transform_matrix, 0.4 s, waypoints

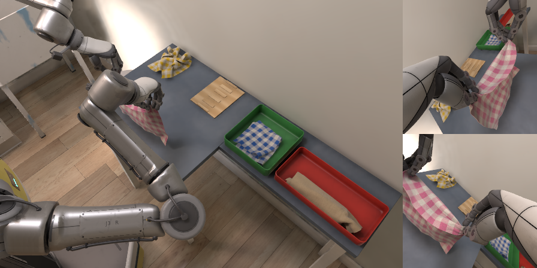R 556 -116 233, 2 4 -100, 96 28 4, 0, tips 18 47 132, 25 61 135, 6 60 134, -11 58 132. L 554 81 234, 0 -9 -100, -85 53 -5, 0, tips 18 -45 134, 28 -58 136, 7 -56 135, -11 -51 131. Base. Camera 293 -709 968, 34 45 -83, 73 -68 -7
right matrix: -0.285 0.958 0.025 0.556 0.958 0.284 0.042 -0.116 0.033 0.035 -0.999 0.233; gripper: 0.000; thumb: 0.018 0.047 0.132; index: 0.025 0.061 0.135; middle: 0.006 0.060 0.134; ring: -0.011 0.058 0.132
left matrix: -0.535 -0.845 0.002 0.554 -0.842 0.532 -0.092 0.081 0.076 -0.051 -0.996 0.234; gripper: 0.000; thumb: 0.018 -0.045 0.134; index: 0.028 -0.058 0.136; middle: 0.007 -0.056 0.135; ring: -0.011 -0.051 0.131
base: 0.000 0.000 0.000

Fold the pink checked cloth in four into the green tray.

right matrix: -0.285 0.958 0.022 0.553 0.958 0.284 0.041 -0.158 0.034 0.033 -0.999 0.264; thumb: 0.019 0.059 0.127; index: 0.023 0.051 0.131; middle: 0.006 0.058 0.133
left matrix: -0.534 -0.845 0.002 0.551 -0.842 0.532 -0.093 0.042 0.078 -0.051 -0.996 0.264; thumb: 0.020 -0.068 0.124; index: 0.022 -0.042 0.129; middle: 0.006 -0.049 0.132
